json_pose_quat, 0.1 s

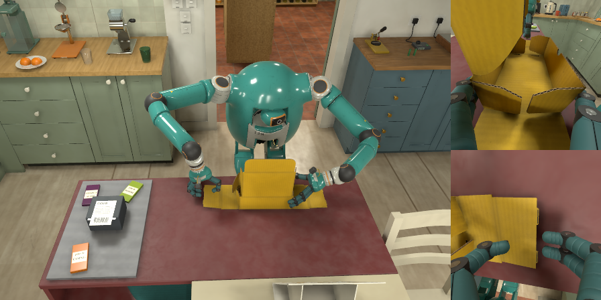R 498 -301 23, 2 22 -98, -1 -98 -22, 44, tips 0 -31 130, 12 30 131, -12 30 131. L 509 35 45, -4 -93 -38, -100 3 1, 126, tips 0 81 143, 12 -78 145, -12 -80 144. Base. Camera 1515 -277 1113, -76 4 -64, 5 100 0
{"right": {"position": [0.498, -0.301, 0.023], "rotation": [0.108, -0.994, 0.007, -0.008], "gripper": 0.044, "thumb": [0.000, -0.031, 0.130], "index": [0.012, 0.030, 0.131], "middle": [-0.012, 0.030, 0.131]}, "left": {"position": [0.509, 0.035, 0.045], "rotation": [0.405, 0.580, -0.593, 0.384], "gripper": 0.126, "thumb": [0.000, 0.081, 0.143], "index": [0.012, -0.078, 0.145], "middle": [-0.012, -0.080, 0.144]}, "base": [0.000, 0.000, 0.000]}

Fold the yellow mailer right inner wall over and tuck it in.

{"right": {"position": [0.498, -0.299, 0.014], "rotation": [0.090, -0.996, 0.015, -0.009]}, "left": {"rotation": [0.406, 0.580, -0.593, 0.384], "thumb": [0.000, 0.077, 0.144], "index": [0.012, -0.073, 0.147], "middle": [-0.012, -0.079, 0.144]}}
